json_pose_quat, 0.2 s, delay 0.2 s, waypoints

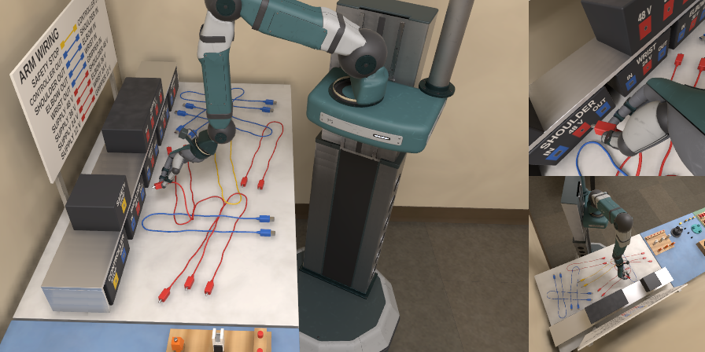R 336 -435 892, 77 -16 -62, -47 -79 -38, 2, tips 16 34 124, 17 58 125, 7 45 63. Base. Camera 1094 289 1814, -66 -35 -66, -48 88 1
{"arm": {"position": [0.336, -0.435, 0.892], "rotation": [0.066, -0.841, 0.316, -0.433], "gripper": 0.002, "thumb": [0.016, 0.034, 0.124], "index": [0.017, 0.058, 0.125], "middle": [0.007, 0.045, 0.063]}, "base": [0.000, 0.000, 0.000]}

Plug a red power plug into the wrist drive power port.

{"arm": {"position": [0.248, -0.482, 0.872], "rotation": [0.054, -0.764, 0.462, -0.447], "gripper": 0.000, "thumb": [0.020, 0.064, 0.110], "index": [0.022, 0.028, 0.109]}}
